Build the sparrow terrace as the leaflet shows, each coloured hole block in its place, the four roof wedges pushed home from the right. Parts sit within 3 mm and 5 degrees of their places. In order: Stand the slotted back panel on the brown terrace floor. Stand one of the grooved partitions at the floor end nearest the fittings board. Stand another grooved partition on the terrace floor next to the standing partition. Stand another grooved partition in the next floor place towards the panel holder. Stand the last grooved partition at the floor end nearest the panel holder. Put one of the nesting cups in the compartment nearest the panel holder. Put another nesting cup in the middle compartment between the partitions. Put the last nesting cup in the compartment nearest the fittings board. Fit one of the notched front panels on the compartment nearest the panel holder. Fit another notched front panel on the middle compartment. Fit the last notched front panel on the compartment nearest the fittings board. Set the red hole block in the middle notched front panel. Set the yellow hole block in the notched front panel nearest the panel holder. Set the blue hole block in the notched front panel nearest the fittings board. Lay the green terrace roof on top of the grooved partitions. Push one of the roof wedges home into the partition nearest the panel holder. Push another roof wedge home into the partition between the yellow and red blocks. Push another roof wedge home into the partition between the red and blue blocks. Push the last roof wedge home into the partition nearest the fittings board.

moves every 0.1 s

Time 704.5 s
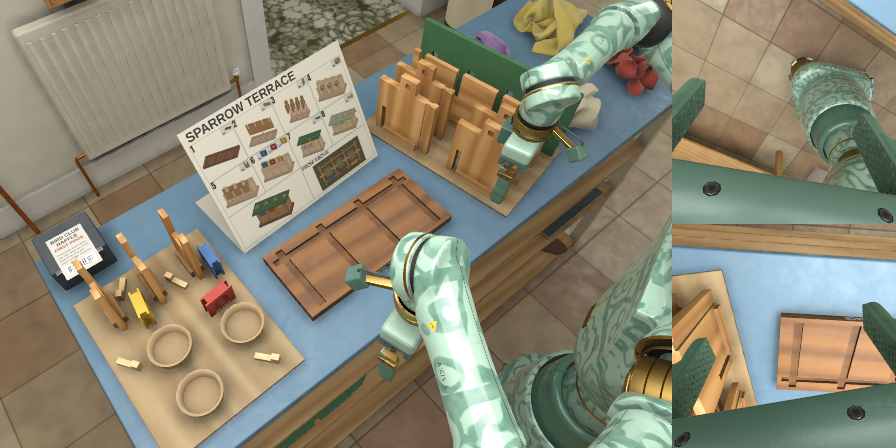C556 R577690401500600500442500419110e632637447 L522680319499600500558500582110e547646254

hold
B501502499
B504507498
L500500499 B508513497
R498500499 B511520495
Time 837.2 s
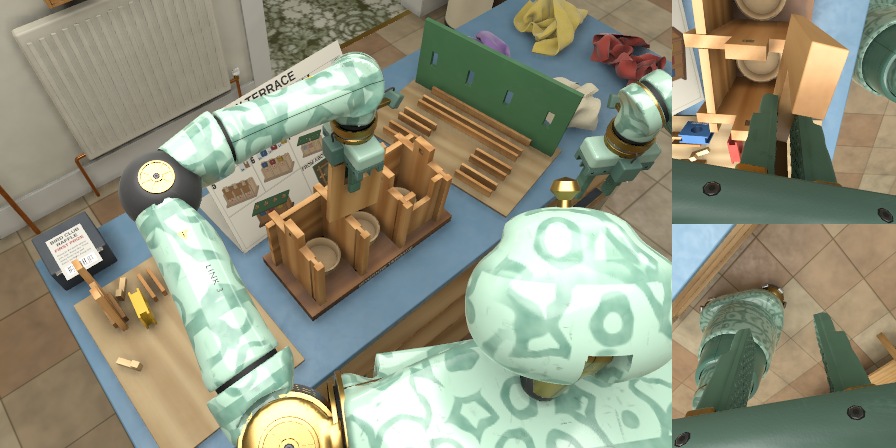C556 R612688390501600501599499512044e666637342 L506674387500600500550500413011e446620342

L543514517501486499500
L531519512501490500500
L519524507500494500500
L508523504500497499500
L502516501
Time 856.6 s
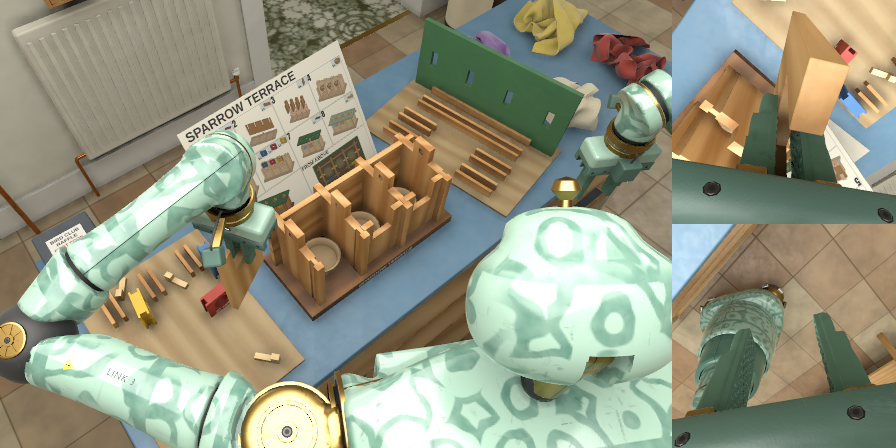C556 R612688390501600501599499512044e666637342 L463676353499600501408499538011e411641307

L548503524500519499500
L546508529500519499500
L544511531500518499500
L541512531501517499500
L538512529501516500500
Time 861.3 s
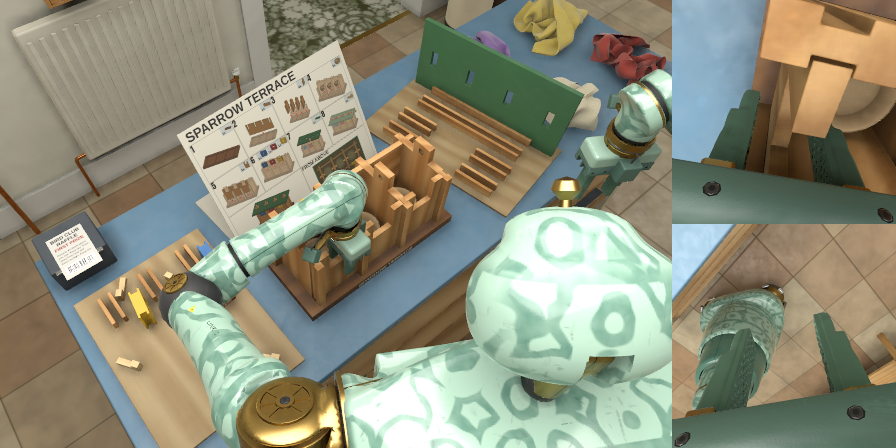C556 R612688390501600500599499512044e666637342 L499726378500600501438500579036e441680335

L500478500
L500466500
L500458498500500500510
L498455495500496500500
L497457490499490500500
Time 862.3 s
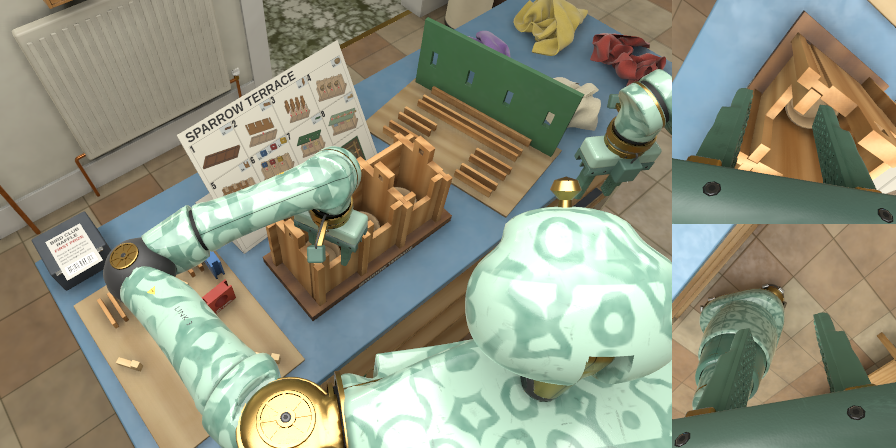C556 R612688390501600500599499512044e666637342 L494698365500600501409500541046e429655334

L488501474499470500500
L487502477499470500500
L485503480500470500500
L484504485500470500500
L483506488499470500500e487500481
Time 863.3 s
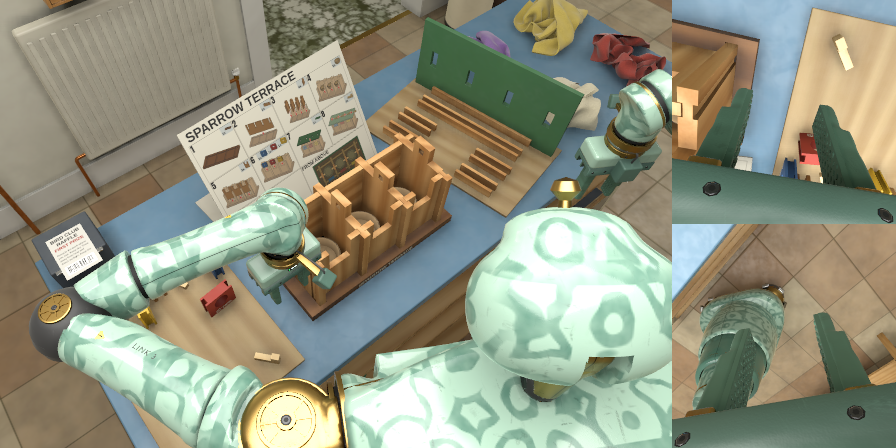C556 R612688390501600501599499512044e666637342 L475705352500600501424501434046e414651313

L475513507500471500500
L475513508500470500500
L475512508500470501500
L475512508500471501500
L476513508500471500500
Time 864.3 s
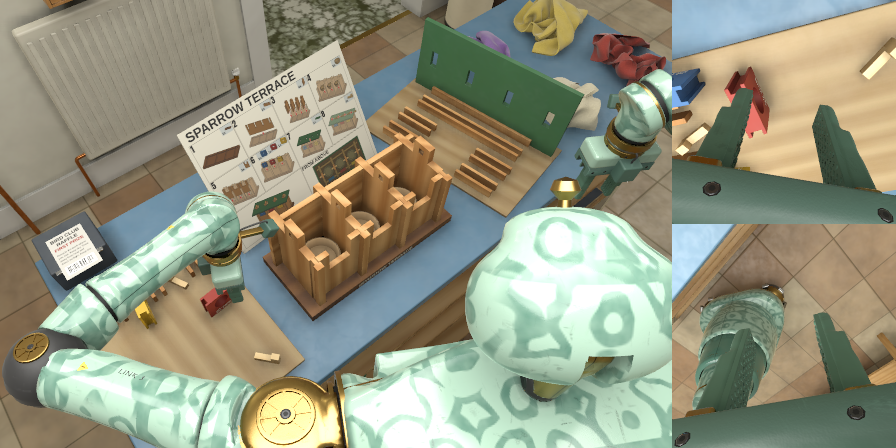C556 R612688390501600501599499512044e666637342 L448719362500600501527501404046e409654301

L476512508500471501500
L477512508500472500500
L479512507500475500500
L486513504500483500500
L493513501500491500500
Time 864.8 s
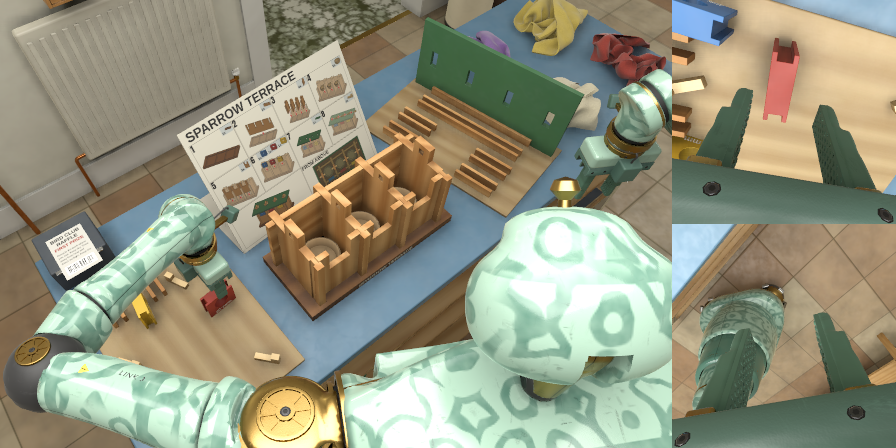C556 R612688390501600501599499512044e666637342 L437726366500600500567500426046e409655300

L498508500
L500503500
hold
hold
L500507500
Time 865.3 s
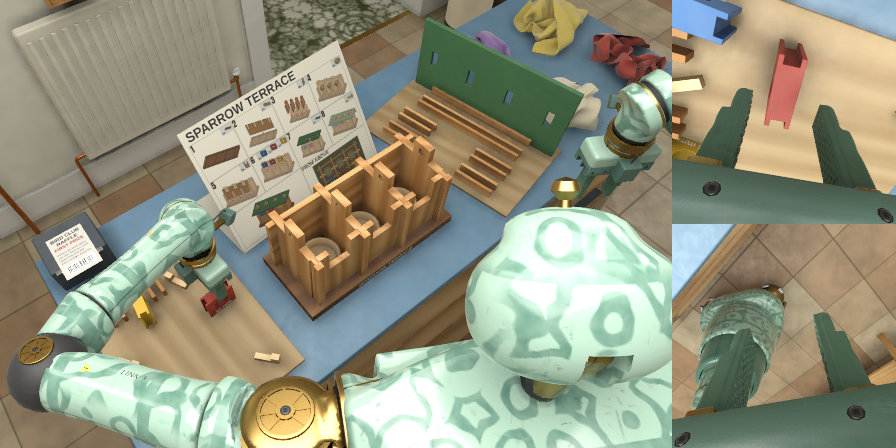C556 R612688390501600501599499512044e666637342 L436728366500600501569500428046e409656300

L500515500
L501520499
L501521499
L500517500
L500511500
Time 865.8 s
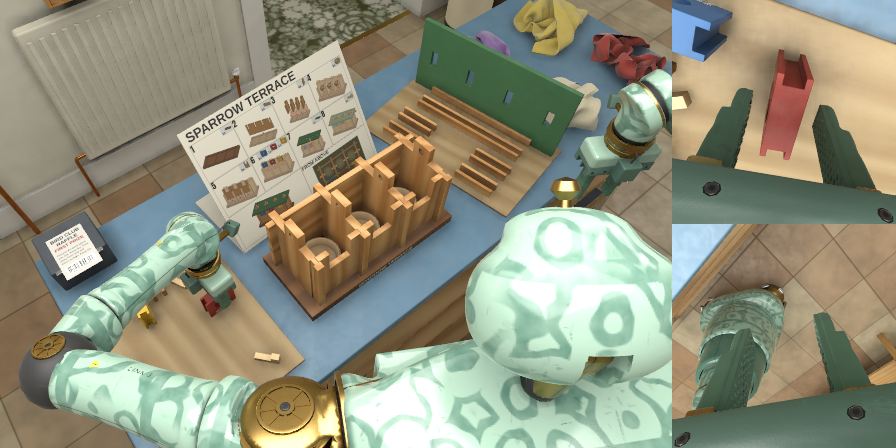C556 R612688390501600501599499512044e666637342 L437738366500600500569500428046e410660302

L500505500
hold
hold
L500500499501500500460
L500500499501500500460
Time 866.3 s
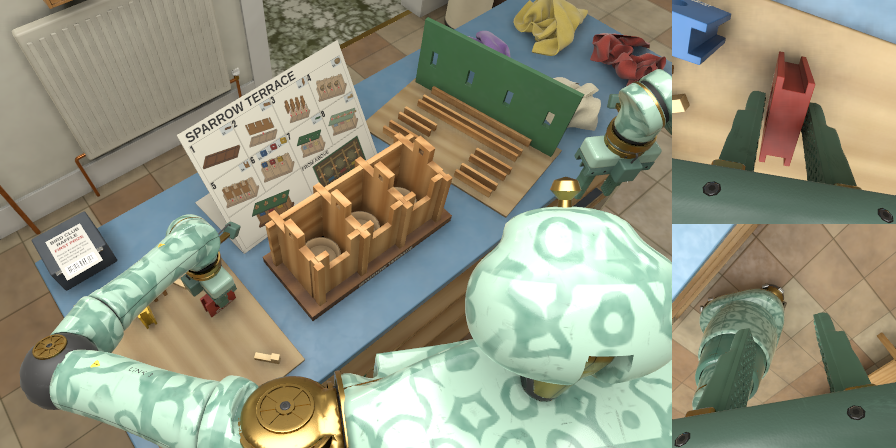C556 R612688390501600500599499512044e666637342 L437740366500600501569501428021e411660302

L500499500500500500471
L500499500
hold
hold
L500490500
L500479500
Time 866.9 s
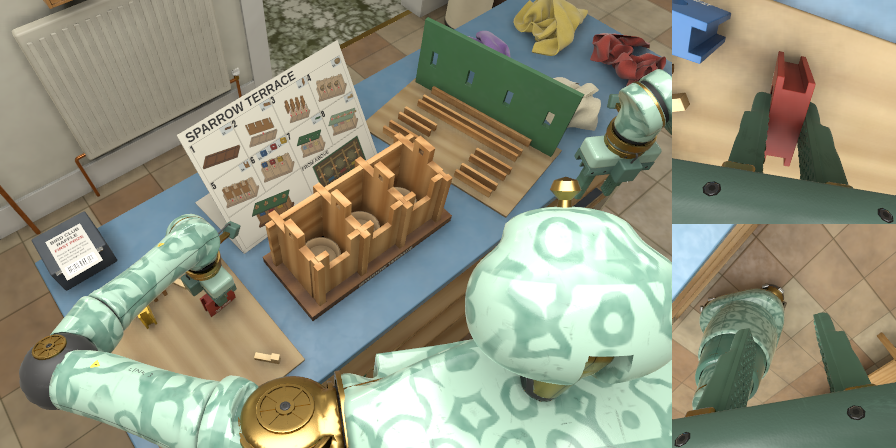C556 R612688390501600500599499512044e666637342 L437738366500600501569501428021e410660302

L500468499
L501461499
L502454500
L503450501
L509449503e500482505
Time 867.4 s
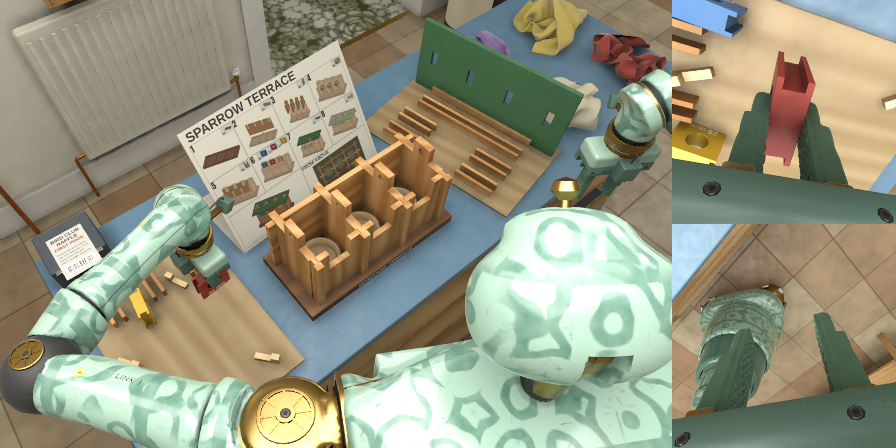C556 R612688390501600500599499512044e666637342 L437716366500600501569501428021e409653299

L516451505500501500500
L525456508
L532461511499501500500
L537466513499502500500
L540470514
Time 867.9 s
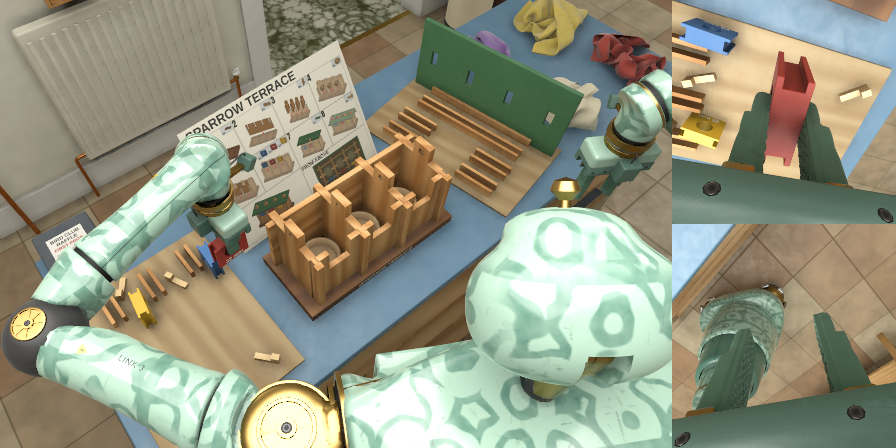C556 R612688390501600500599499512044e666637342 L451693371500600501568501426021e412644310

L542472514500502500500
L543474515
L544478515500502500500
L546483516
L548489516501502499500
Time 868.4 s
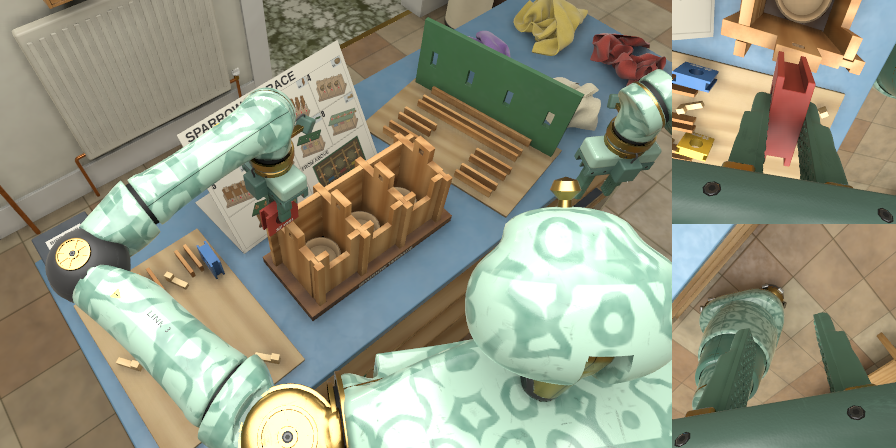C556 R612688390501600501599499512044e666637342 L475681379499600500566501425021e424635328

L549495517
L549501517501501499500
L548507517500502500500
L548511516
L547513516501502499500
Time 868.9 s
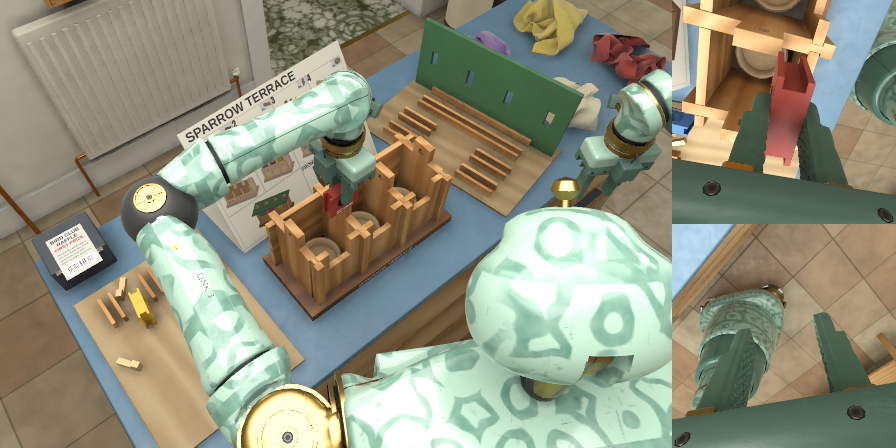C556 R612688390501600501599499512044e666637342 L502682387499600500563501423021e443633345

L543516515
L538518513
L527521510501501500500
L515524506
L506522502
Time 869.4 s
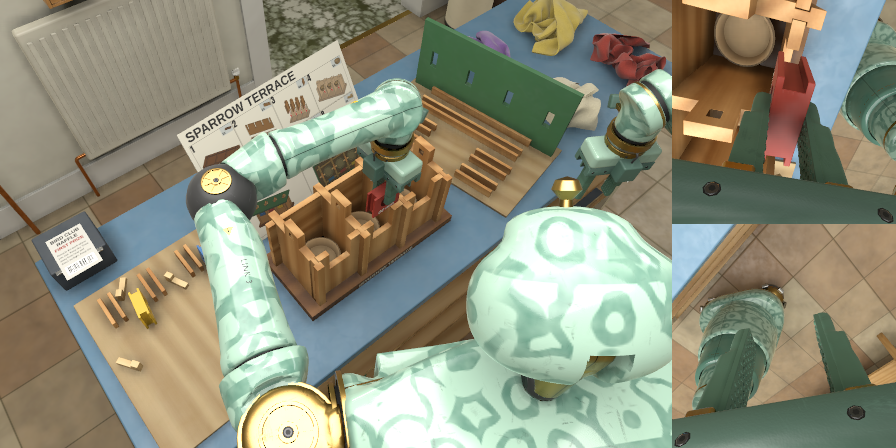C556 R612688390501600501599499512044e666637342 L519692393499600501562501421021e459640353

L501516500
L500508499
hold
hold
hold
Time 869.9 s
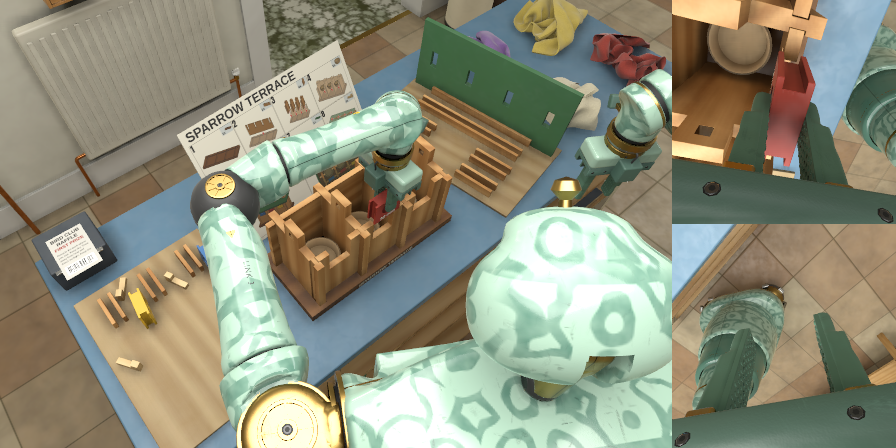C556 R612688390501600500599499512044e666637342 L520697393500600501562501421021e459643353

L499502500
L499504500499501499500
L499505499
L499505499
L500504499
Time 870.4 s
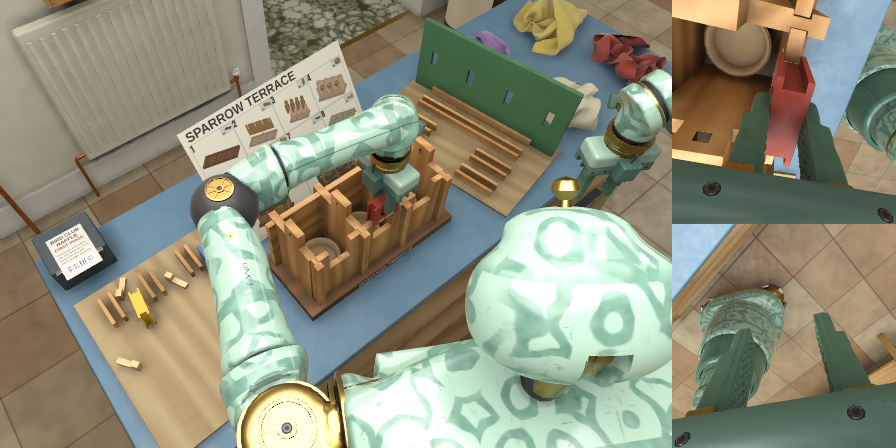C556 R612688390501600500599499512044e666637342 L519699393501600500561500421021e459644353

L500503500
L500502500
hold
hold
hold
L500507499
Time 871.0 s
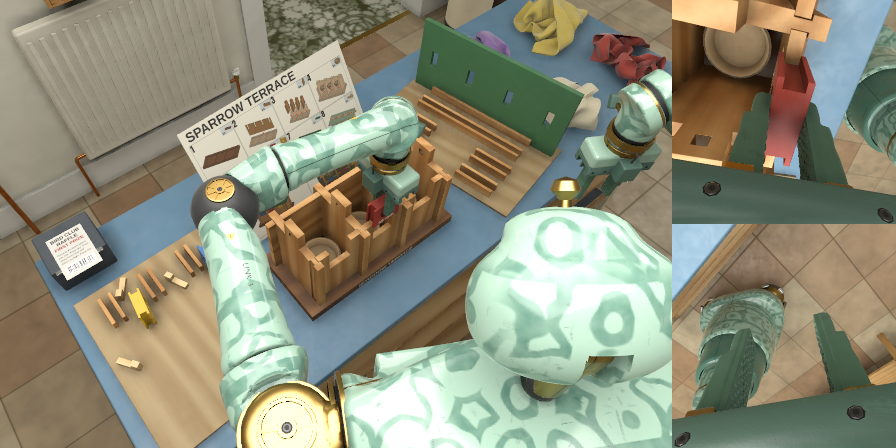C556 R612688390501600500599499512044e666637342 L519700393501600500561500421021e459645353

L500515499
L500519499
L500519500501500500500
L500517500
L500513499
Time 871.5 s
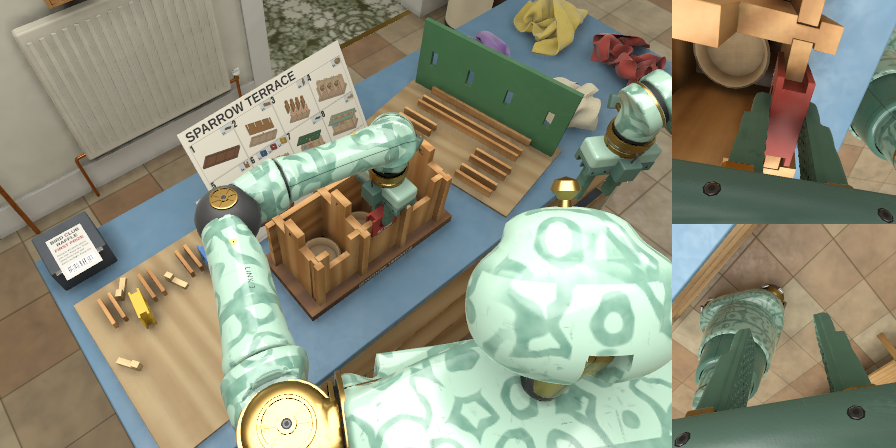C556 R612688390501600500599499512044e666637342 L519709394501600501561500421021e459651353

L500509499
L500506499
L500504500
hold
hold
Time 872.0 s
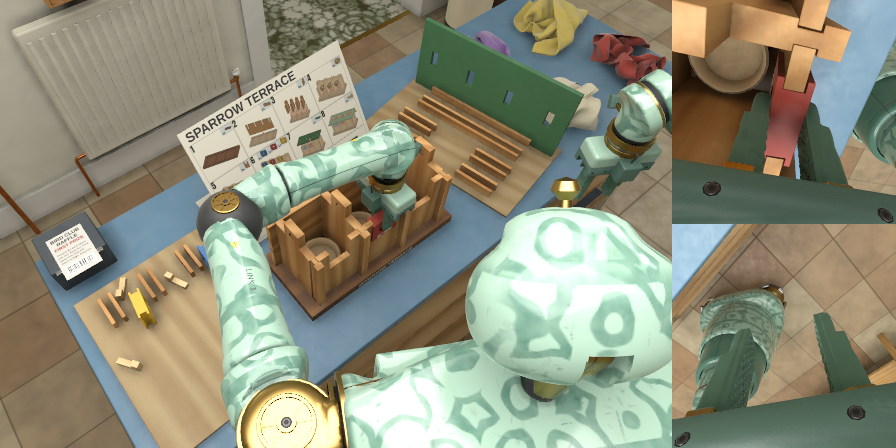C556 R612688390501600501599499512044e666637342 L519713393501600501561500421021e459653353

L499500500500500500523
hold
hold
hold
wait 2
L500490499
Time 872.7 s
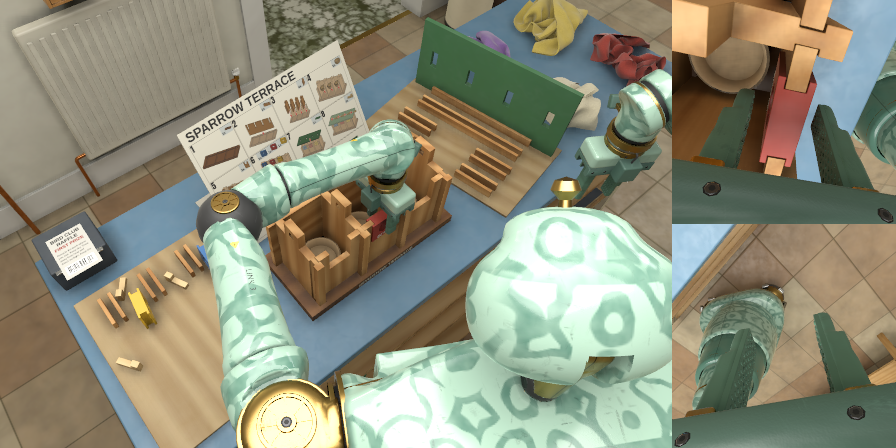C556 R612688390501600500599499512044e666637342 L519713394501600501561500421044e459653353

L500479499
L500467500
L499459499500500500503
L493453497500498500500
L484453495500495500500
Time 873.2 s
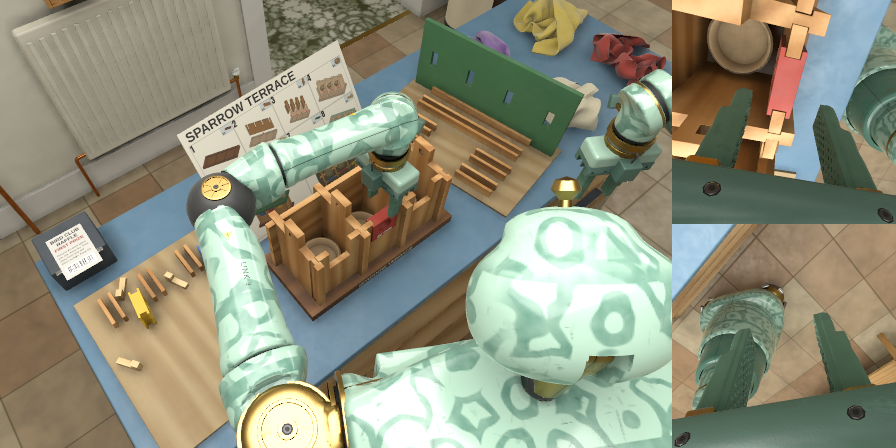C556 R612688390501600500599499512044e666637342 L518695393501600501562501422047e457641352

L470462492500491500500e476476487
L459475488499487500500e467485482
L452487485499485500500
L449496484499484500500
L448499485499484500500
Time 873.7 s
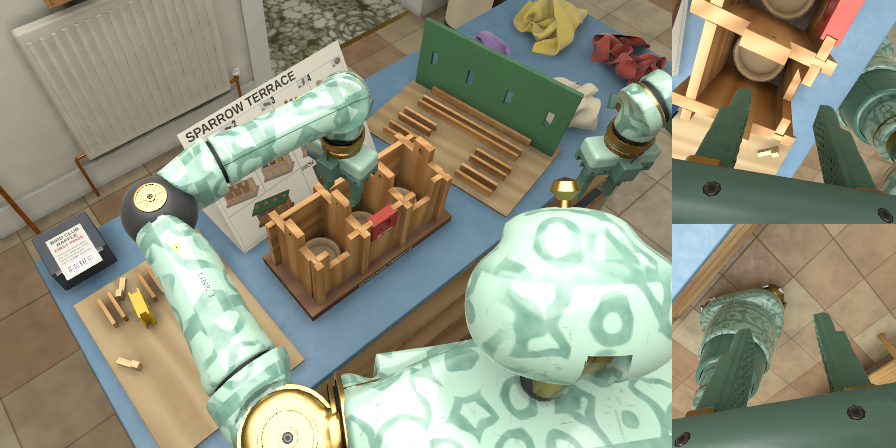C556 R612688390501600500599499512044e666638342 L497683387501600502578500438047e439633342

L448501484499484501500
L448502484500483501500
L448504484500483500500
L448508485499483500500
L449511485499483501500
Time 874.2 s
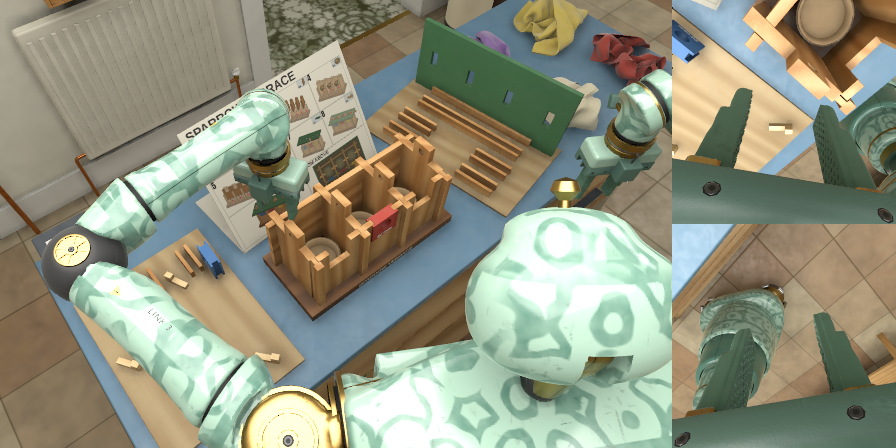C556 R612688390501600500599499512044e666638342 L469684380501600502594500465047e421634324

L451514485499483501500
L453517485500483500500
L454521486500483500500
L455524486500484501500
L456527487499484501500
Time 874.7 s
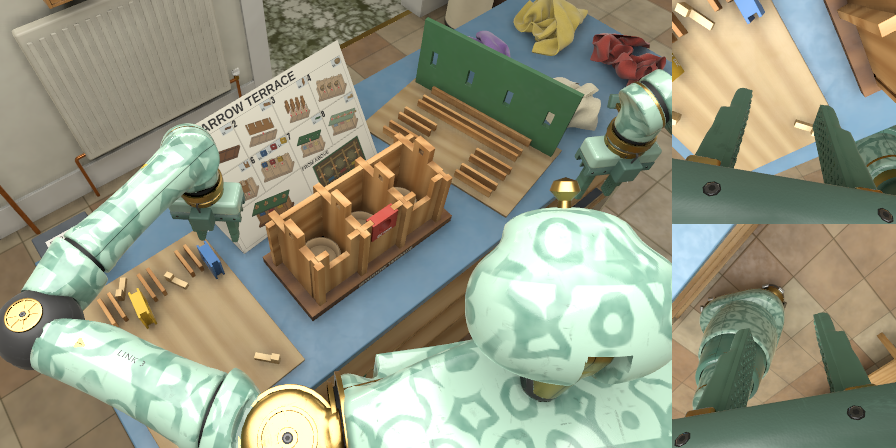C556 R612688390501600500599499512044e666638342 L443695372500600501600500496047e411641306

L457528488500484500500
L458529488500484500500
L458529487500484500500
L458529487500484501500
L459529487500484501500
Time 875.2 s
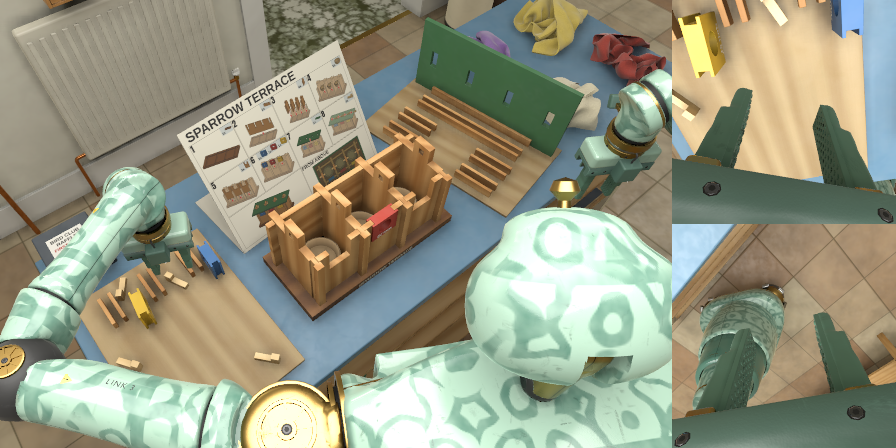C556 R612688390501600501599499512044e666638342 L420711366500600501597500526047e407647295

L460528488500484500500
L462526489500485500500
L468523490500488501500
L474520492501490501500
L484516495501494501500
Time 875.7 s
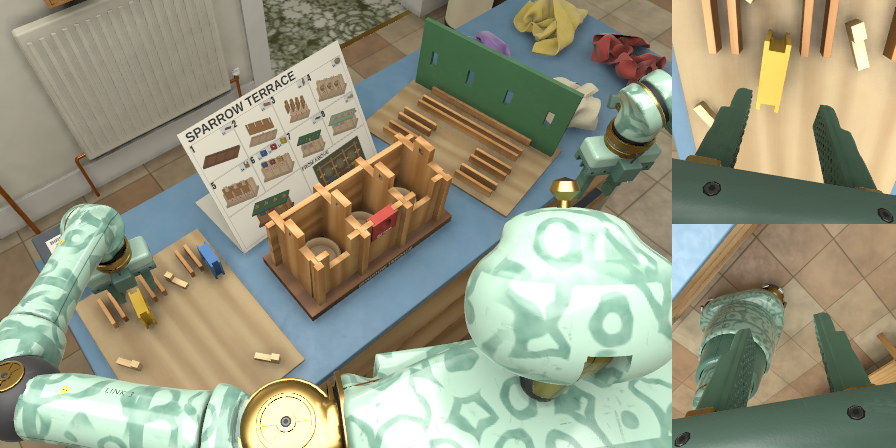C556 R612688390501600501599499512044e666638342 L401724361500600500587500549047e407650291

L493513498500497500500
L498508500
hold
hold
L501499499
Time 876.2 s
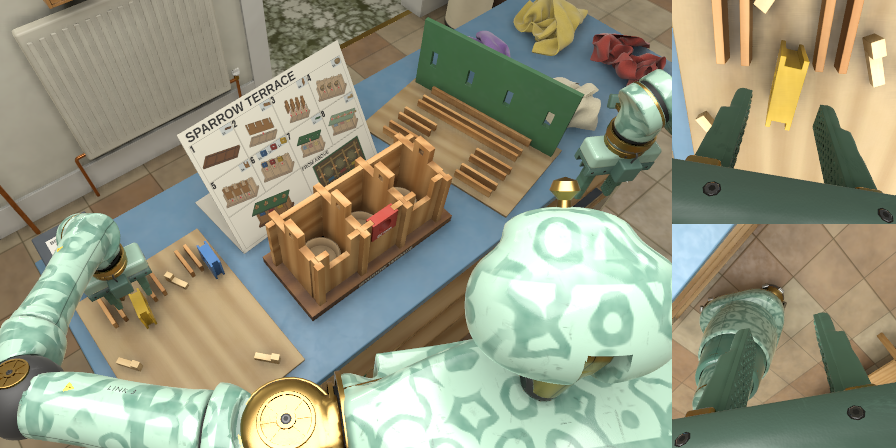C556 R612688390501600500599499512044e666637342 L399728360500600500586500552047e407651292

hold
L500501500
L500507500
L501515500
L501519500
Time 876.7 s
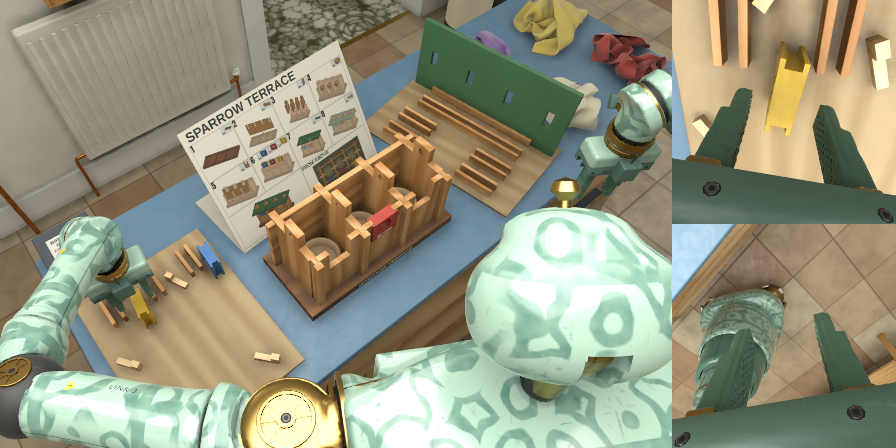C556 R612688390501600501599499512044e666637342 L399732360500600500586500551047e407652292

L501520500
L501517499
L501512499
L500505500
hold
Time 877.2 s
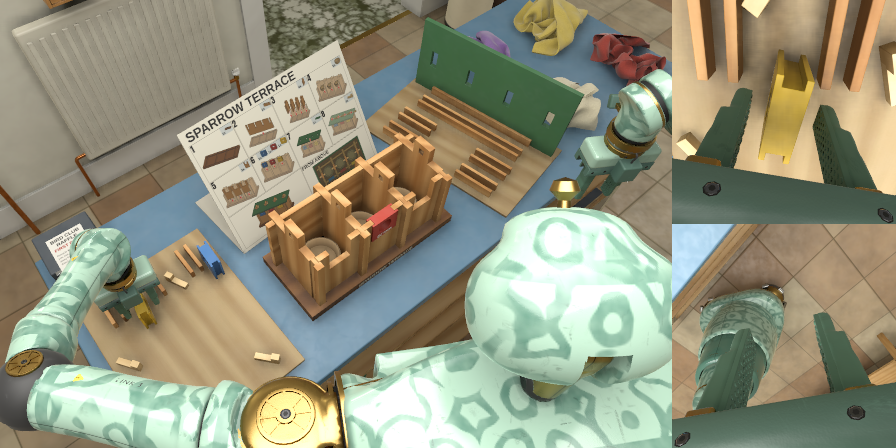C556 R612688390501600501599499512044e666637342 L399739361500600500586500551047e408654295

hold
L500500499500500500460
L500500499500500500460
L500499499500500500460
L500499500500500500479
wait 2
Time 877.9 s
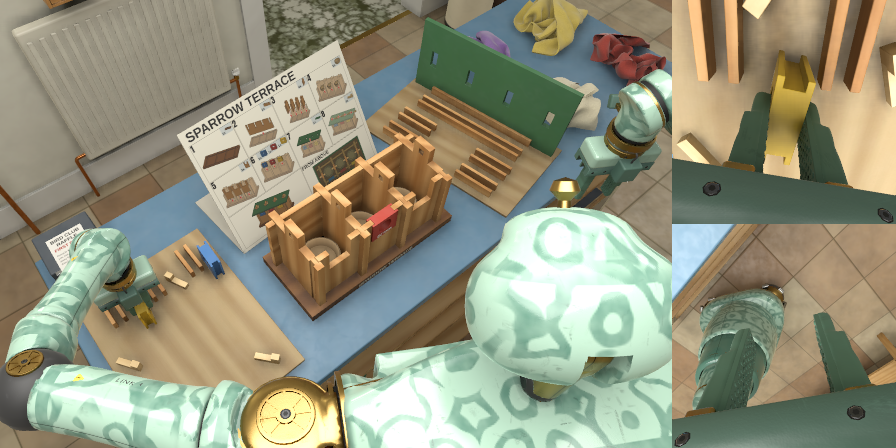C556 R612688390501600500599499512044e666637342 L399739361500600500586500551021e408654295

hold
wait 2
L501490500
L502479500500501500500
L510469501500503500500
L520464503500506500500
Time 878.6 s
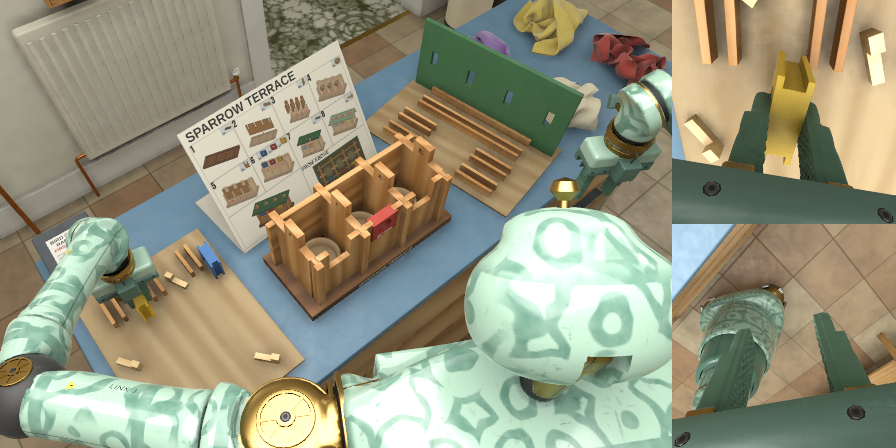C556 R612688390501600500599499512044e666637342 L402729361500600501587500549021e407652292

L531465505500509500500e499490498
L539469507500512500500e500490503
L543470508500513500500
L544471508499513499500
L544471508499513499500
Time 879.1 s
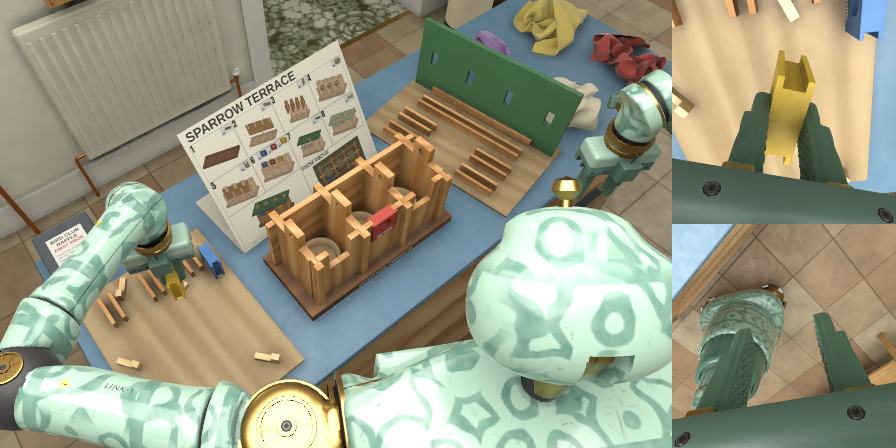C556 R612688390501600500599499512044e666637342 L423713364500600501596500528021e407647293

L544471508500513500500
L544470507500513500500
L544470507500513499500
L544470507500513499500
L543471508500513500500e509484527
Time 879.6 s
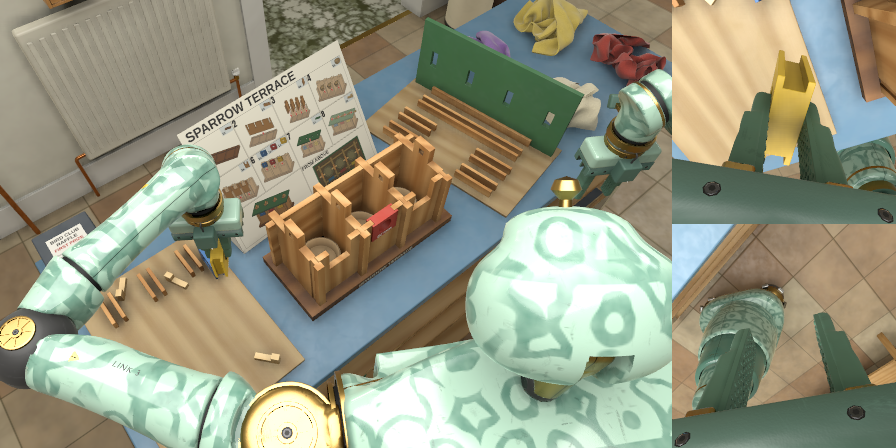C556 R612688390501600501599499512044e666637342 L447697368500600501600500504021e410643304

L543471508499513500500
L544471508499513500500
L545472509500513500500
L545475510500514499500
L546480513500514499500
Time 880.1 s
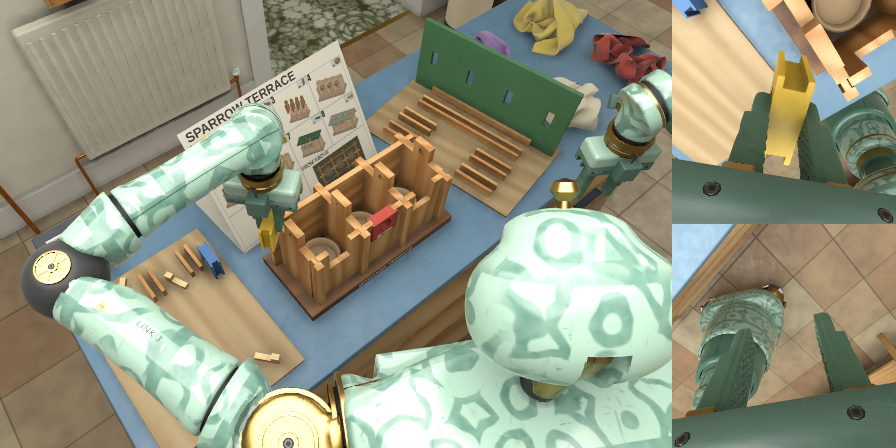C556 R612688390501600501599499512044e666638342 L471682373500600500598500479021e419633320

L547484516500514500500
L548489519501514500500
L547494521501514499500
L546500523500513499500
L546504525500513499500
